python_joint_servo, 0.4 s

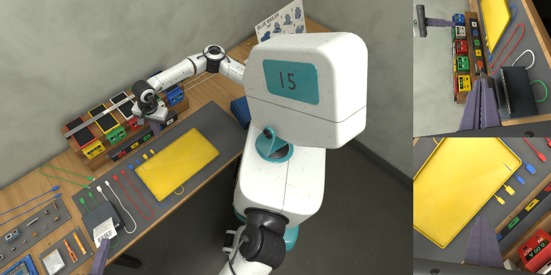R joints 94 26 -89 83 -86 94 -34, 518 -123 174, 0 0 -100, 100 0 0, 0. L joints 33 49 -15 55 -57 91 -169, 533 334 142, 27 -92 -27, -26 20 -95, 0. Torso joints 387. Base. Camera 153 358 1049, 15 -50 -85, -96 -27 -1
right.servo_j([1.648, 0.460, -1.552, 1.441, -1.508, 1.633, -0.590])
right.gripper.move(0.000)
left.servo_j([0.582, 0.849, -0.254, 0.962, -0.999, 1.580, -2.956])
left.gripper.move(0.000)
torso.move(0.387)
base.move(0.000, 0.000, 0.000)

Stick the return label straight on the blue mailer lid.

right.servo_j([1.647, 0.459, -1.553, 1.439, -1.509, 1.633, -0.592])
left.servo_j([0.421, 0.935, -0.129, 1.124, -0.875, 1.564, -2.941])
